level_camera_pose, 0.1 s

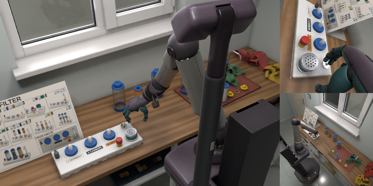R -51 952 1041, 0 100 5, -100 0 2, 58, tips 15 11 125, 24 84 125, 6 84 125, -10 40 65, -21 39 59. Base. Camera 1868, -2 61 79, 100 4 0
R487738510500600505400500502058t500500500i500500500m500500500r500500500l500500500 B500500500

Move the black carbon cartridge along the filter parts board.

R498733522502599511402500518055t500499500i500499500m500499500r500500501l500500501
